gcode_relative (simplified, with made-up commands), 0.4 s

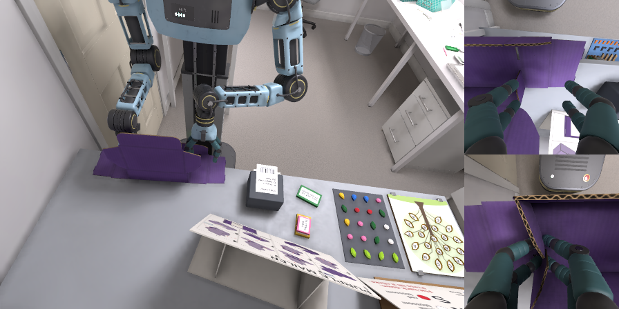R 381 -184 799, 2 0 -100, -5 100 0, 0, tips 18 -6 130, 19 7 131, -19 8 128, -19 -5 129. L 360 58 870, 30 2 -95, -6 100 0, 68, tips 18 42 131, 19 -42 131, -19 -43 131, -19 42 131. Base. Camera 860 129 1582, -59 4 -81, -8 99 10

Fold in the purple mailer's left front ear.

T1 G91 G1 X0.2 Y0.3 Z0.0
T2 G91 G1 X-14.5 Y35.8 Z-20.2 A-0.4 B3.9 C0.0 S69.5
